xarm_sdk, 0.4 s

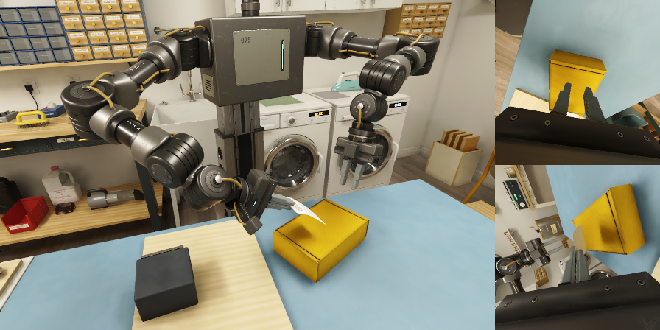R 552 -175 945, 3 88 -47, -3 -47 -88, 0. L 523 52 919, 10 -26 -96, 97 23 4, 25. Base. Camera 963 -462 1304, -81 37 -45, 44 90 -5
right.set_servo_cartesian([552.0, -175.5, 945.4, -118.3, 1.0, -2.2])
right.set_gripper_position(0)
left.set_servo_cartesian([523.1, 51.5, 918.5, 177.8, 15.9, 102.5])
left.set_gripper_position(191)
base.move(0.0, 0.0, 0.0)

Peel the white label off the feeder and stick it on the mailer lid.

right.set_servo_cartesian([563.0, -120.3, 935.2, -118.0, 0.1, 12.1])
left.set_servo_cartesian([522.9, 51.6, 918.6, 177.8, 15.9, 102.5])
base.move(-0.1, 0.0, 0.0)
